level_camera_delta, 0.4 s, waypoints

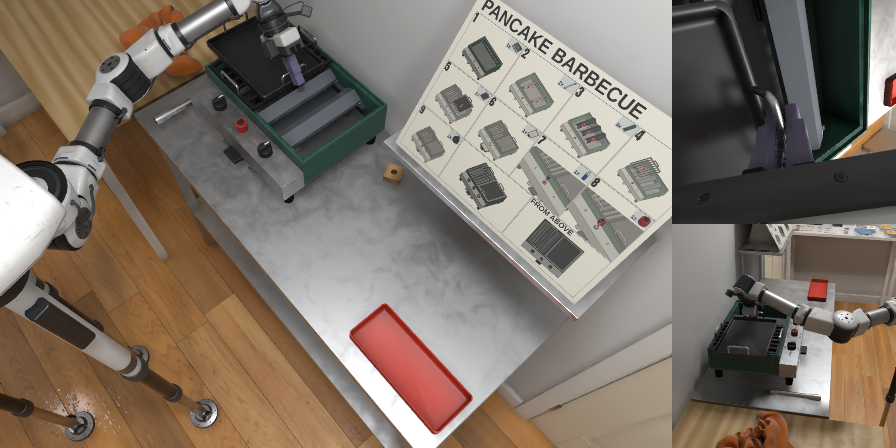R -92 953 915, 36 82 -44, 54 -57 -62, 5. Base. Camera 1133, 0 88 47, 100 0 0

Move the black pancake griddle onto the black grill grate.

R501506498494500494495 B500500500
